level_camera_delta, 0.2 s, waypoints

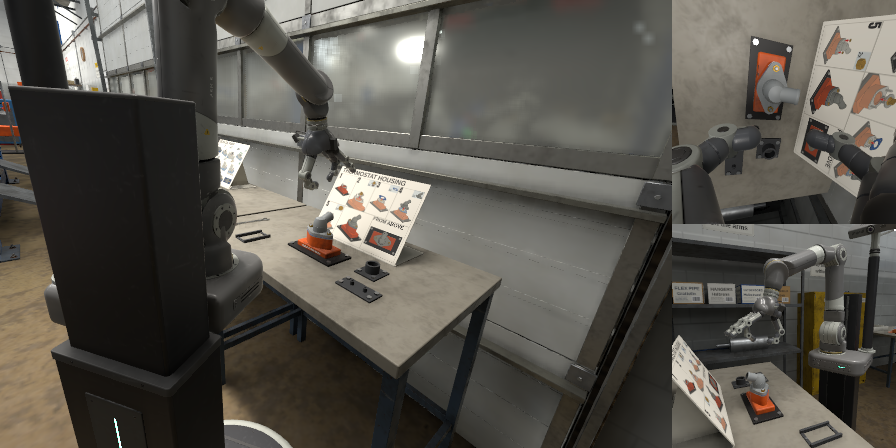R -28 186 960, 14 96 23, 60 -26 75, 48, tips 0 -37 158, 30 124 157, 0 35 160, -30 124 157. Base. Camera 435, 3 31 95, 100 -8 0

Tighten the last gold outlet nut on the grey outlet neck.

R485496507504494497501t500500500i500499501m500500500r500500500 B500500500
